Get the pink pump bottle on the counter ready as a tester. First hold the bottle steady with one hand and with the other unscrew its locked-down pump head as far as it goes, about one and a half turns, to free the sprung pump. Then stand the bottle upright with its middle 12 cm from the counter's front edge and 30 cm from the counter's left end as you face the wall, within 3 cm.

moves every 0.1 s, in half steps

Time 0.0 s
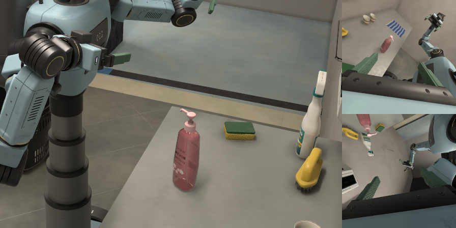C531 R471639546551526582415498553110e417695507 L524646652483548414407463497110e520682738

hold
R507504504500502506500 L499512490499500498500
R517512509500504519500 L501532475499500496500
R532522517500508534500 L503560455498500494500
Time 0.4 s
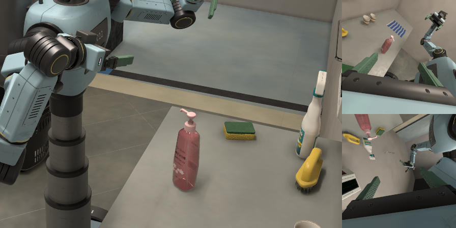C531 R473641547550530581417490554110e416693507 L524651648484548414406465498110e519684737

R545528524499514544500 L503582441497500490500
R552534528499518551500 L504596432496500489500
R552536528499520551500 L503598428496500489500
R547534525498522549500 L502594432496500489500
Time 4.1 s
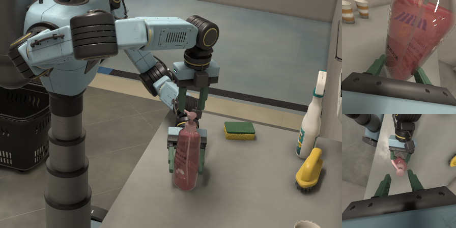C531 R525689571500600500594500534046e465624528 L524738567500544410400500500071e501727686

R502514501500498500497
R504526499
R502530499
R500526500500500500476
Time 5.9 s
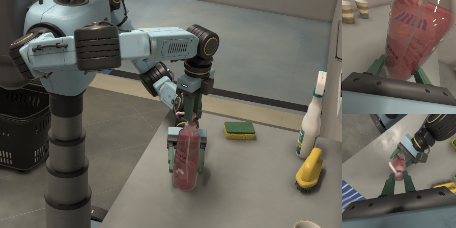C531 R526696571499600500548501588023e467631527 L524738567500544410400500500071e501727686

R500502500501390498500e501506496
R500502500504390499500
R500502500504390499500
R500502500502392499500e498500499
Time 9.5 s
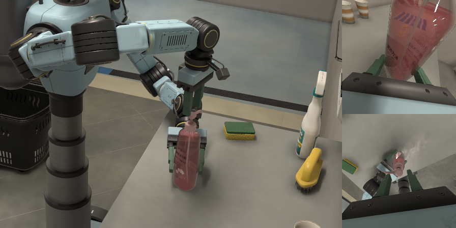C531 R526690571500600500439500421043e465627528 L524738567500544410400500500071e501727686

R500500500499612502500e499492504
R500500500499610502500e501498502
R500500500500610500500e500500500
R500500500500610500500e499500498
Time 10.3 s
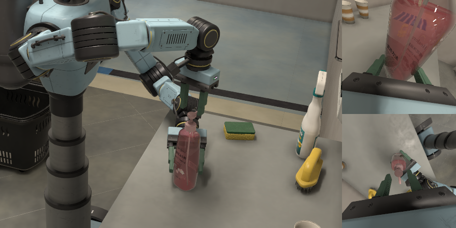C531 R526690571500600500426500567043e465625528 L524738567500544410400500500071e501727686

R500500500500612500500e500500500
R500500500501610502500e500500500
R500500500499610502500e500500500
R500500500498610501500e500500500
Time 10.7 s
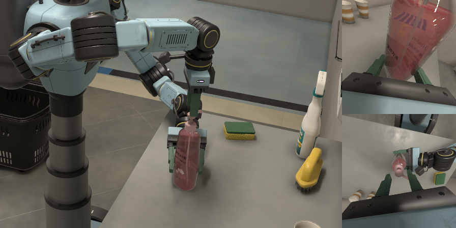C531 R526690571500600501488499599043e465625528 L524738567500544410400500500071e501727686

R500500500498610501500e500500500
R500500500498610501500e500500500
R500500500499610502500e500500500
R500500500501610502500e500500500
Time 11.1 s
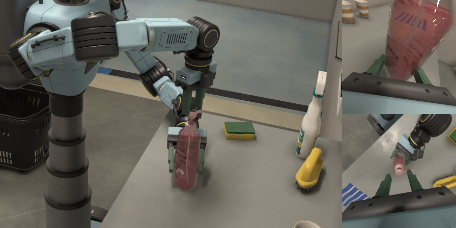C531 R526690571500600500564500577043e465625528 L524738567500544410400500500071e501727686

R500500500500612500500e500500500
R500502500498612501500e500500500
R500510500498610501500e502504499
R500520500499606502500e504508499
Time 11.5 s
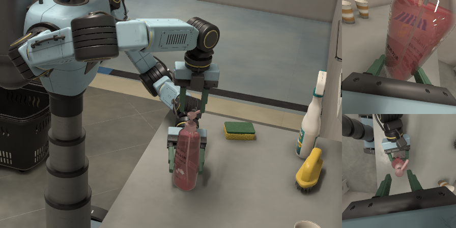C531 R526691571500600500600500494043e465626528 L524738567500544410400500500071e501727686

R500526500501588502500e506508498
R500524500500564500476e506508498
R500516500500534500500
R500506500500512500500
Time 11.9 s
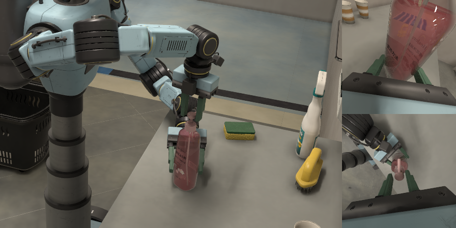C531 R526696571500600500585500448026e466627528 L524738567500544410400500500071e501727686

R500500500
R498500501500496500500
R500500500500476500500
R500500500500452500494
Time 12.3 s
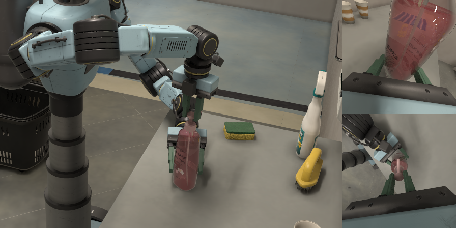C531 R526696571500600500588500453023e466627528 L524738567500544410400500500071e501727686

R500500500500424500500e503518491
R498500501502400499500
R500500500502390499500e503522489
R500500500501390498500
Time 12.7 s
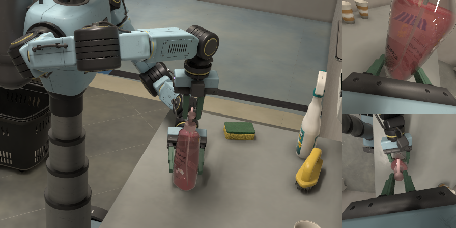C531 R526696571500600500598500519023e467631526 L524738567500544410400500500071e501727686

R500500500501390498500e499504498
R500500500501388498500
R501500502502388499500
R501500502502390499500e498498499
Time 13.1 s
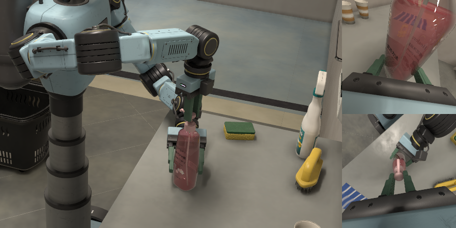C531 R526696571499600499553501585023e467632526 L524738567500544410400500500071e501727686

R500500500504390499500
R498500501504388499500e497500497
R498500501504388499500
R499500502502388499500
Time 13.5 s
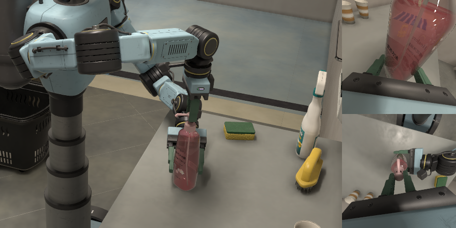C531 R526696571500600499474501596023e467632526 L524738567500544410400500500071e501727686

R501500502502390499500e498500499
R500500500502390499500
R498500501502388501500
R498500501502388501500e498496501
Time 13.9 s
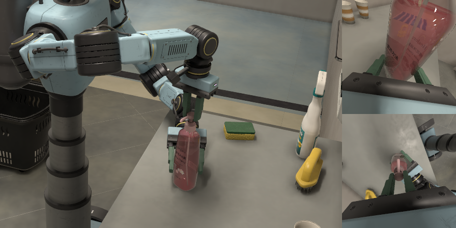C531 R526696571500600499411501546023e467633525 L524738567500544410400500500071e501727686

R498500501502388501500
R498500501502390499500
R499500498502390499500e500498500
R500500500500390500500
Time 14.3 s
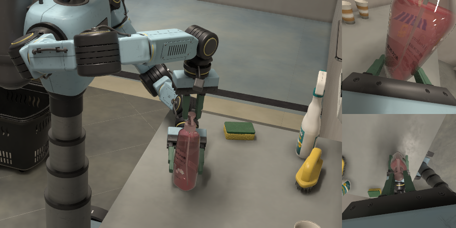C531 R526696571500600500406500466023e467632525 L524738567500544410400500500071e501727686

R500500500500398500500
R500500500502410499500e499496502
R500500500502432499500
R500500500502454499500
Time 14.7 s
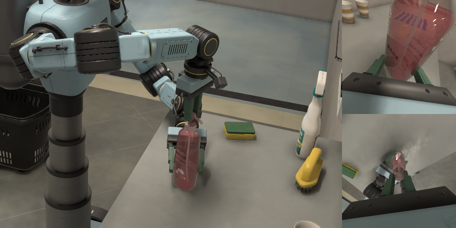C531 R526696571500600500445500416024e467631526 L524738567500544410400500500071e501727686

R500500500500474500500
hold
hold
R500500500500498500520
